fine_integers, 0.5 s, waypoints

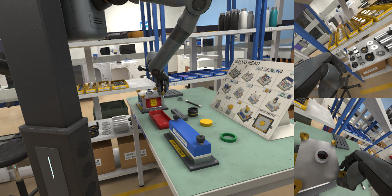R 434 -270 109, 0 -1 -100, 98 -19 0, 27, tips 17 25 124, 26 69 125, 6 69 125, -13 42 59. L 300 375 89, 0 -1 -100, -71 -70 1, 12, tips 16 -32 123, 25 -61 124, 6 -61 125, -13 -40 67. Base. Camera -589 -522 377, 91 31 -28, 30 -95 -8
43397,-27020,10856,24121,20000,-204,2741,1700,2516,12364,2552,6904,12486,560,6909,12523,-1344,4227,5935,30002,37472,8864,28874,-12085,94,1242,1644,-3215,12318,2479,-6111,12415,560,-6103,12453,-1307,-3984,6654,0,0,0

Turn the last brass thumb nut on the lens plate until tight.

43122,-27096,10839,9449,29895,-113,2757,1706,2491,12369,2517,6879,12485,560,6866,12423,-1338,4098,6546,30053,37500,8835,28871,-12086,84,1238,1642,-3226,12318,2461,-6118,12413,560,-6109,12450,-1320,-3983,6664,-6,0,-6
